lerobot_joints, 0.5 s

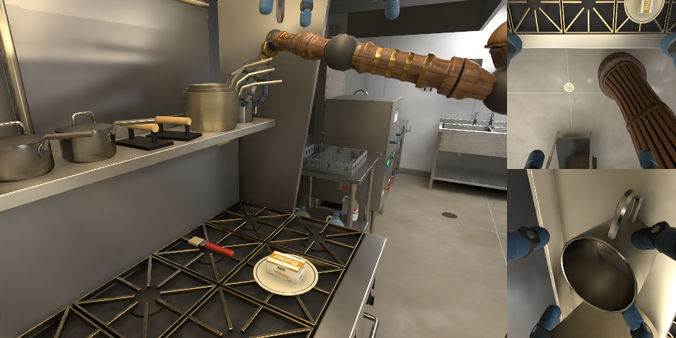R joints 35 103 89 47 106 77 6, 644 -1016 1525, 45 -32 -83, 8 94 -32, 129, tips 0 -76 179, 72 0 179, 0 72 179, -72 0 179. L joints -1 124 -85 53 -64 113 -29, 669 -121 1731, 0 0 -100, 0 -100 0, 195, tips 0 110 179, 110 0 179, 0 -110 179, -110 0 179. Torso joints 608. Camera 917 374 1629, -22 -93 -31, -97 23 0
{"right_j1.pos": 34.8, "right_j2.pos": 103.4, "right_j3.pos": 89.3, "right_j4.pos": 46.8, "right_j5.pos": 105.7, "right_j6.pos": 76.5, "right_j7.pos": 6.4, "right_grip.pos": 66, "right_thumb_x.pos": 0.0, "right_thumb_y.pos": -75.8, "right_thumb_z.pos": 178.9, "right_index_x.pos": 72.4, "right_index_y.pos": 0.0, "right_index_z.pos": 178.7, "right_middle_x.pos": 0.0, "right_middle_y.pos": 72.4, "right_middle_z.pos": 178.7, "right_ring_x.pos": -72.4, "right_ring_y.pos": 0.0, "right_ring_z.pos": 178.7, "left_j1.pos": -0.9, "left_j2.pos": 123.8, "left_j3.pos": -84.6, "left_j4.pos": 53.4, "left_j5.pos": -64.3, "left_j6.pos": 113.1, "left_j7.pos": -28.6, "left_grip.pos": 100, "left_thumb_x.pos": 0.0, "left_thumb_y.pos": 109.8, "left_thumb_z.pos": 178.8, "left_index_x.pos": 109.9, "left_index_y.pos": 0.0, "left_index_z.pos": 178.8, "left_middle_x.pos": 0.0, "left_middle_y.pos": -109.8, "left_middle_z.pos": 178.8, "left_ring_x.pos": -109.9, "left_ring_y.pos": 0.0, "left_ring_z.pos": 178.8, "t1.pos": 608.1}

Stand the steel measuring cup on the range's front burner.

{"right_j1.pos": 33.6, "right_j2.pos": 99.9, "right_j3.pos": 89.4, "right_j4.pos": 50.1, "right_j5.pos": 108.7, "right_j6.pos": 74.6, "right_j7.pos": 3.8, "right_grip.pos": 49, "right_thumb_x.pos": 0.0, "right_thumb_y.pos": -69.6, "right_thumb_z.pos": 177.9, "right_index_x.pos": 61.0, "right_index_y.pos": 0.0, "right_index_z.pos": 178.7, "right_middle_x.pos": 0.0, "right_middle_y.pos": 59.8, "right_middle_z.pos": 178.8, "right_ring_x.pos": -60.1, "right_ring_y.pos": -0.2, "right_ring_z.pos": 178.5, "left_j1.pos": -1.4, "left_j2.pos": 123.7, "left_j3.pos": -84.8, "left_j4.pos": 53.0, "left_j5.pos": -64.5, "left_j6.pos": 113.2, "left_j7.pos": -28.7, "left_grip.pos": 100, "left_thumb_x.pos": 0.0, "left_thumb_y.pos": 109.8, "left_thumb_z.pos": 178.8, "left_index_x.pos": 109.9, "left_index_y.pos": 0.0, "left_index_z.pos": 178.8, "left_middle_x.pos": 0.0, "left_middle_y.pos": -109.8, "left_middle_z.pos": 178.8, "left_ring_x.pos": -109.9, "left_ring_y.pos": 0.0, "left_ring_z.pos": 178.8, "t1.pos": 608.0}
